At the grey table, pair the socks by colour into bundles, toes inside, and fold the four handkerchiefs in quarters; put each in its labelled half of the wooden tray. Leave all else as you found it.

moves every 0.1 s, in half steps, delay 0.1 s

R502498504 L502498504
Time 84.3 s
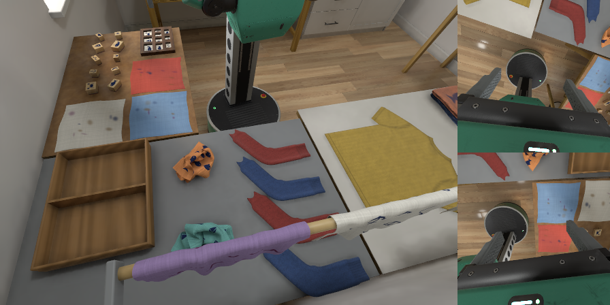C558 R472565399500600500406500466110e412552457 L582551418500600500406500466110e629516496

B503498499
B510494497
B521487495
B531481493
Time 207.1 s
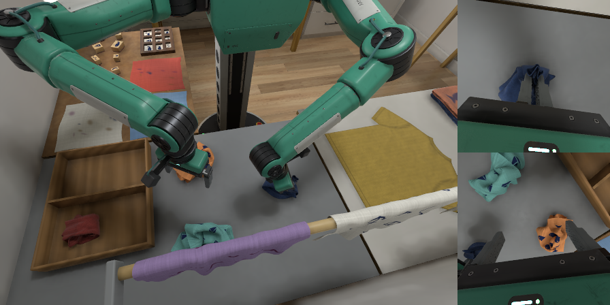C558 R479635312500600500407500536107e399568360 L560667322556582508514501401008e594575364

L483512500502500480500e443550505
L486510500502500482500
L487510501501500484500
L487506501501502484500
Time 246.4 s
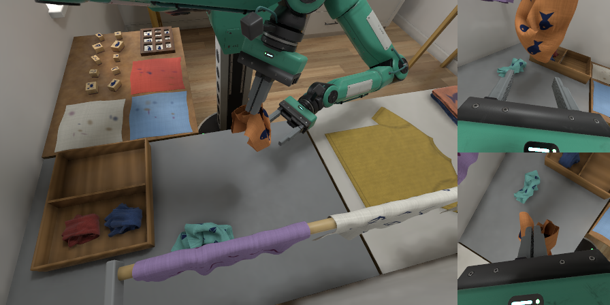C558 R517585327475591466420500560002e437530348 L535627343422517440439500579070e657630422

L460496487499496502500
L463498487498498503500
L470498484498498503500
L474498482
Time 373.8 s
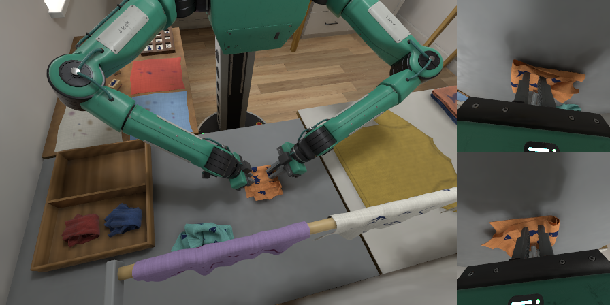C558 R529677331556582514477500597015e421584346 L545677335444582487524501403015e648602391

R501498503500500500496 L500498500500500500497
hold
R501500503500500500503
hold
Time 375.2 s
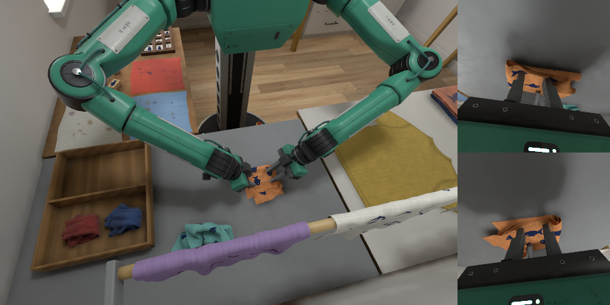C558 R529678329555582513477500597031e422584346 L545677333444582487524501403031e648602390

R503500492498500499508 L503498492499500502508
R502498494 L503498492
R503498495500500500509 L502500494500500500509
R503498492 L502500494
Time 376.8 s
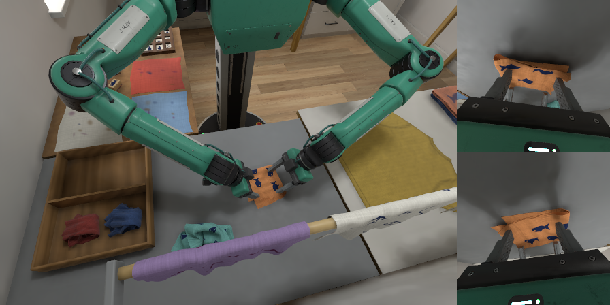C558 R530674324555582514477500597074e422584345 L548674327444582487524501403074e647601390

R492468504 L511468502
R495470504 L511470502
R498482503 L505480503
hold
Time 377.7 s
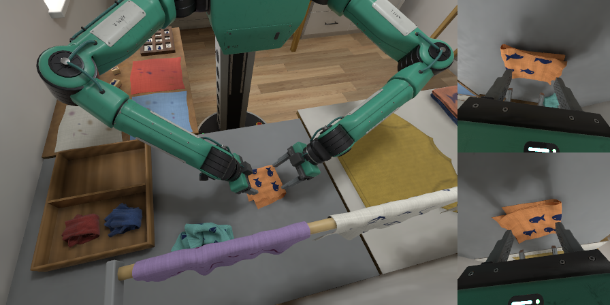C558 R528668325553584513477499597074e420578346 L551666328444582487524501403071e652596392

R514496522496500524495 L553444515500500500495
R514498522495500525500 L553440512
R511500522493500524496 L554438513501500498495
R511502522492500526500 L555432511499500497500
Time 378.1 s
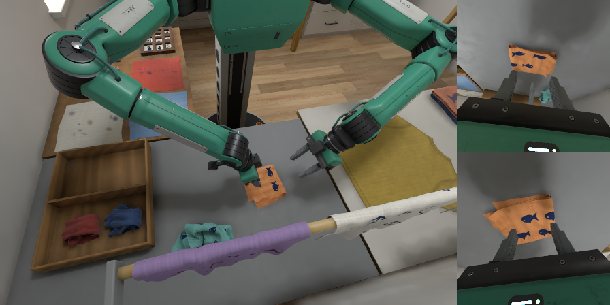C558 R531667330537592509477500597058e431568341 L564653331444582487524501403056e661589399

R514504522491502528496e566482482 L556428510501500496497e532458532
R515506520489502526500e567490483 L556424510502500494500e526452525
R514508522489500526496e568496486 L558422508503500492497
R514510522487500525500e574496488 L558418508503500492500
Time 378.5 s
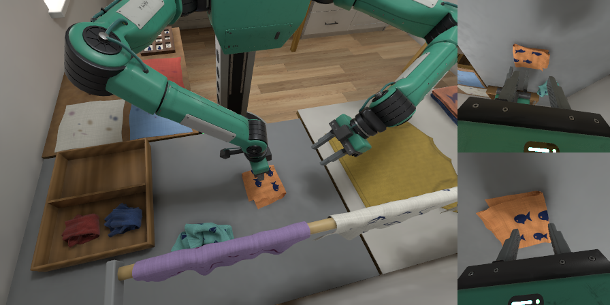C558 R534668334521598503478502597050e446563337 L575640333446583487524500403048e669579407

R514508519487500525500e577496490 L554420506503502492500
R508504510491500516500e552498495 L533450505
R502500504 L508484503499500497500
L497498501
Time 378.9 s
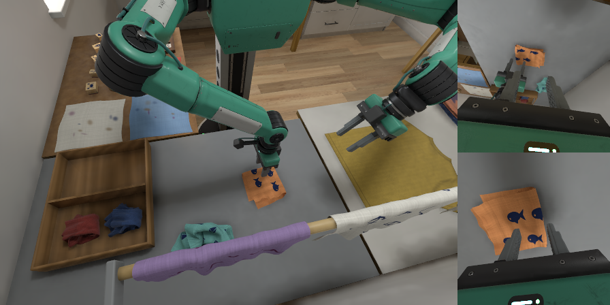C558 R537671338501600493477507597046e460561336 L587622335451586489524501403045e673571412

hold
hold
hold
R498514503502500501497
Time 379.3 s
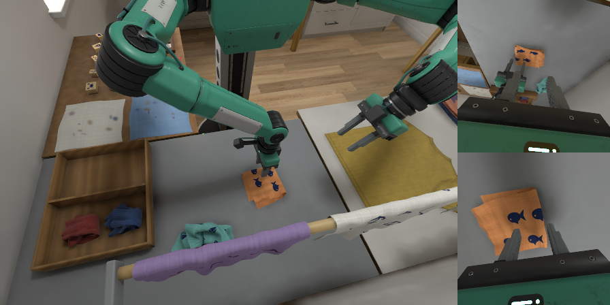C558 R537671338502600493477507597046e460561336 L587622334451587488524500403045e673571413

R495530504
R495530504503500499500
R498524503e494536498
R498518503e491536499
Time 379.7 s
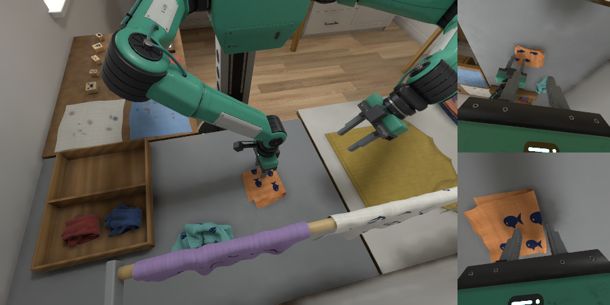C558 R537676338501600495477505597043e461565335 L587622334451587488524500403045e673571413

R496516502e496532499
R497512501e500522500
R499510502e503512499 L498500503
Re503510499
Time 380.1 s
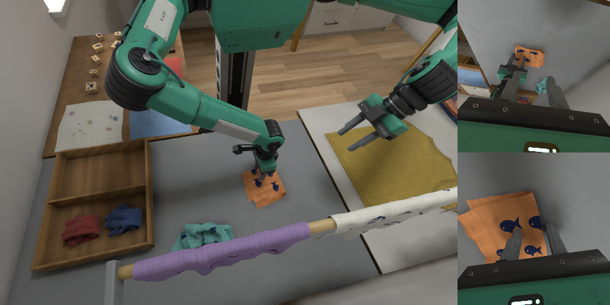C558 R536679339501600495477505597043e459571335 L587622334451587488524500403045e673571413

hold
hold
hold
R500500500500500500495
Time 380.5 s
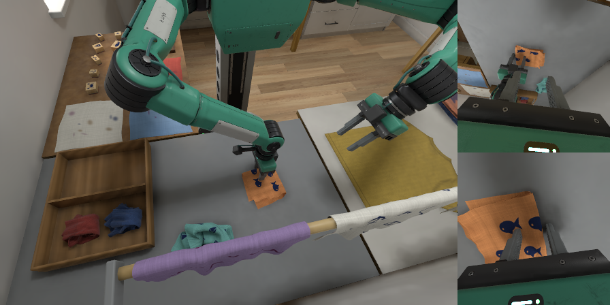C558 R536680339501600495477505597043e459571335 L587622335451587488524500403045e673571413

R501500498500500500491
R501500496
R499500497498500499495
R499500497
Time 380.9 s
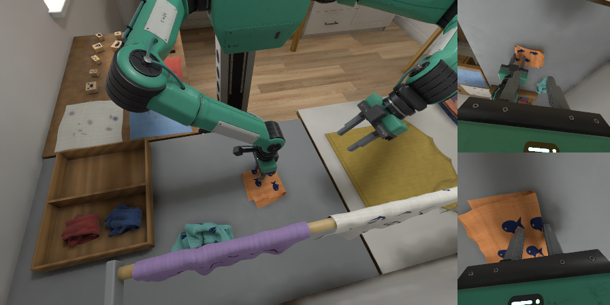C558 R537680338501600495477505597029e459571335 L587622335451587488524500403045e673571413

R499500497500500500496
R501500496
R499500497500500500495
R499500497
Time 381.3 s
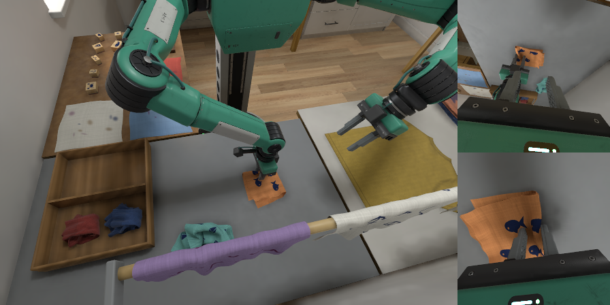C558 R537680337501600495476505597020e459572335 L587622335451587488524500403045e673571413

R499500497500500500496
R498500496
R498500496500500500495
R501500496
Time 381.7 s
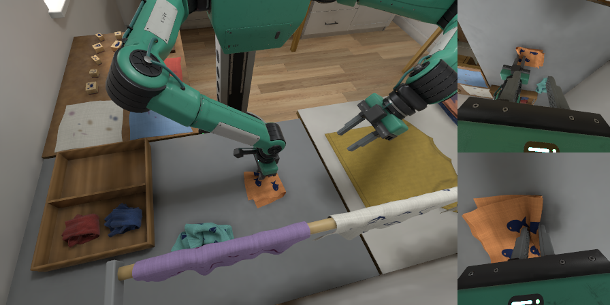C558 R537680336501600495476505597013e459572335 L587622335451587488524500403045e673571413

R501500496500500500495
R499500497
R499500497
hold
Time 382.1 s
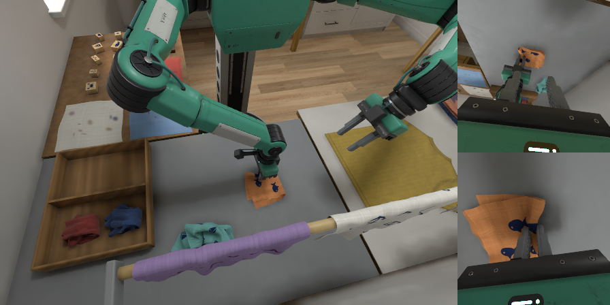C558 R537680335501600495476505597012e459572335 L587622335451587488524500403045e673571413

hold
R497500501500500500490
hold
hold
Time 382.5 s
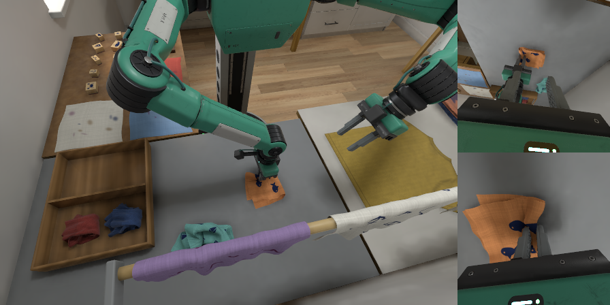C558 R537680335501600495476505597011e459572335 L587622335451587488524500403045e673571413

R499498502
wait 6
R497500501
R496500499
hold
hold
hold
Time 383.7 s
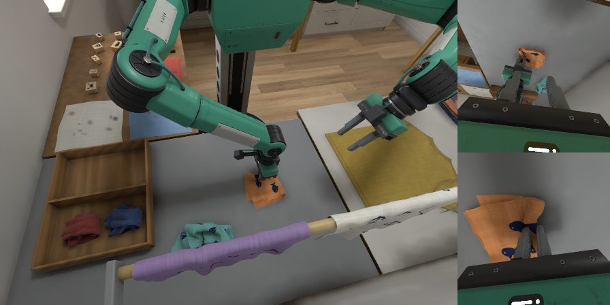C558 R537680334501600495476505597011e459572335 L587622335451587488524500403045e673571413

R498488499
R501474496502500501500
R502470494504500501500
R500470493
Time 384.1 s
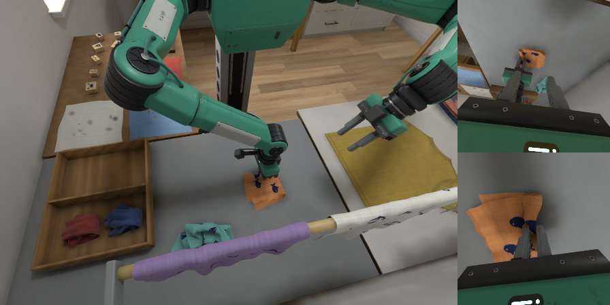C558 R537676333500600496476504597011e458570335 L587622335451587488524500403045e673571413

R500470493503500499500
R502470494504500501500
R500470493
R500472493502500501500
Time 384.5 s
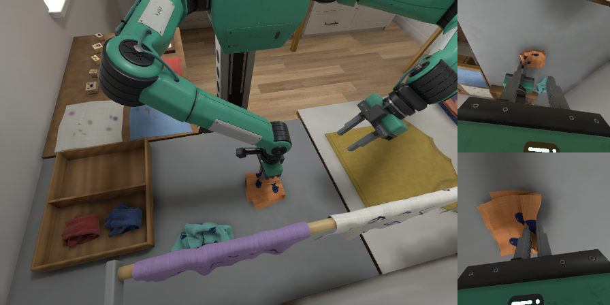C558 R538670332500600499476501597011e457567335 L587622335451587488524500403045e673571413

R499482497
hold
hold
hold
R501484488
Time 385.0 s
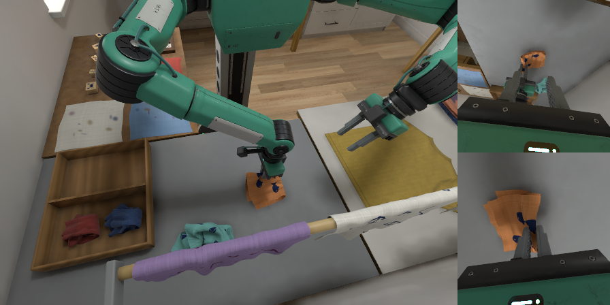C558 R538667331500600500476500597011e457565335 L587622335451587488524500403045e673571413

R504468476
R503460475
R502458480
R501456484e501478503
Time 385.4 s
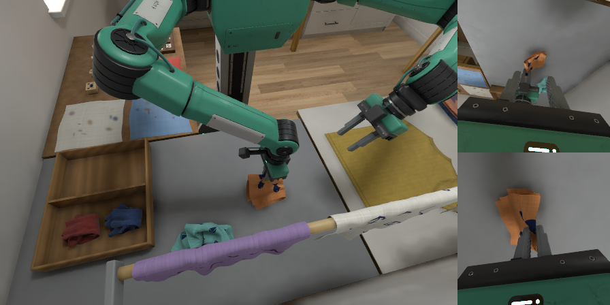C558 R539661326500600500476500597011e456563336 L587622335451587488524500403045e673571413

R498456492e498476503
R491452496e489474505
R480446501
R468442500
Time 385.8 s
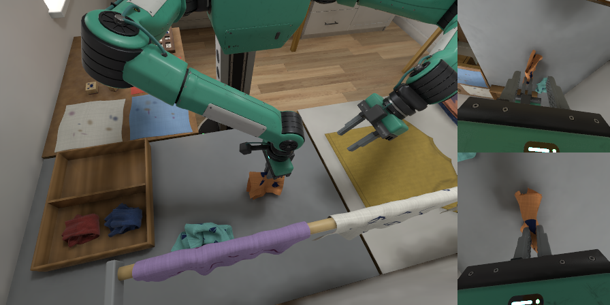C558 R539652324500600500476500597011e454557337 L587622334451587488524500403045e673571413

R460440502
R453448502
R448458501
R443472502502502501500
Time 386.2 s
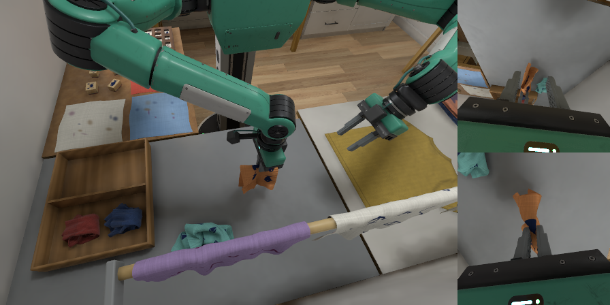C558 R529639323500600500476500597011e444550340 L587622335451587488524500403045e673571413

R438482501
R431488501e441494522
R423490503e435494528
R413490506e426500534
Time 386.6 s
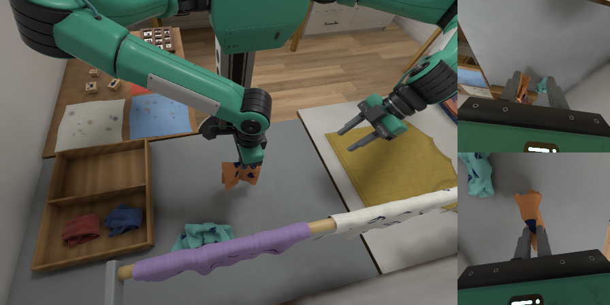C558 R515635323500600500477500597011e431548344 L587622334451587488524500403045e673571413

R406490506e421504540
R402490505e417508547
R397492505e418512553
R395492505e419514558
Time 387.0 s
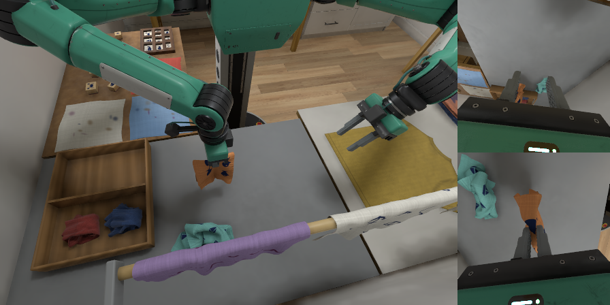C558 R494633323500600500477500597011e413549353 L587622335451587488524500403045e673571413

R395494505e421520562
R395494505500500500500e429520565
R396496506e435522567
R400496504e441536564
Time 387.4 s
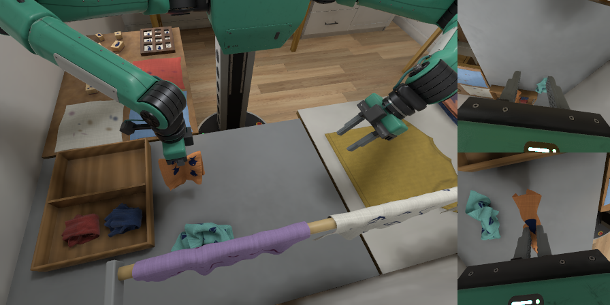C558 R473632323500600500477500597011e394553368 L587622335451587488524500403045e673571413

R403496504e448544561
R407496501
R411498502
R417498501
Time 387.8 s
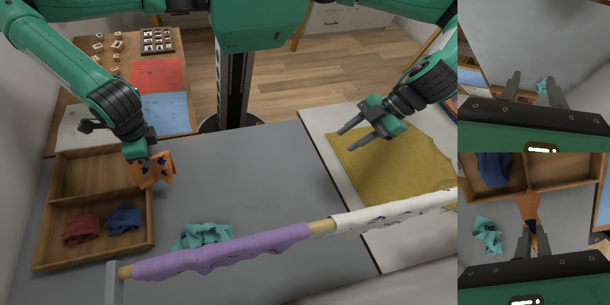C558 R448631323500600500477500597011e380561383 L587622334451587488524500403045e673571413

R420500501
R421502502
R420502501
R422502500
